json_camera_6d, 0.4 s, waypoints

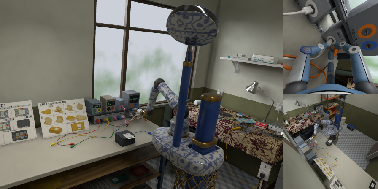R -80 204 2147, -59 17 79, 60 -57 57, 22, tips 0 -19 147, 17 10 147, -16 10 146. Base. Camera 818, 9 -96 -26
{"arm": {"position": [-0.080, 0.204, 2.147], "rotation": [-0.548, -0.804, -0.230, 0.596, -0.568, 0.568], "gripper": 0.022, "thumb": [0.000, -0.019, 0.147], "index": [0.017, 0.010, 0.147], "middle": [-0.016, 0.010, 0.146]}, "base": [0.000, 0.000, 0.000]}

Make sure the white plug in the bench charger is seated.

{"arm": {"position": [-0.082, 0.212, 2.151], "rotation": [-0.545, -0.805, -0.233, 0.597, -0.568, 0.566], "gripper": 0.022, "thumb": [0.000, -0.018, 0.147], "index": [0.017, 0.010, 0.147], "middle": [-0.017, 0.010, 0.146]}, "base": [0.000, 0.000, 0.000]}
